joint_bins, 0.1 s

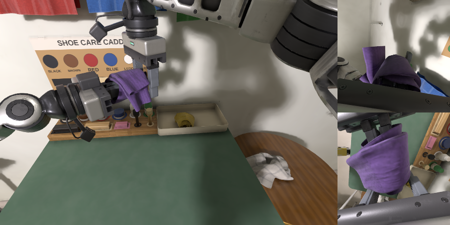R joints 109 6 -91 62 -73 100 -60, 501 -9 1077, 0 0 -100, 89 46 0, 58. L joints 79 53 -84 116 126 0 134, 488 19 1095, 46 -89 0, 89 46 6, 3. Torso joints 377. Base. Head -8 36. Camera 127 -12 1266, 80 -11 -59, -14 -99 0

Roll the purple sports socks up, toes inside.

128 128 128 128 128 128 128 119 128 128 128 128 128 128 128 0 128 128 128 128 128 128
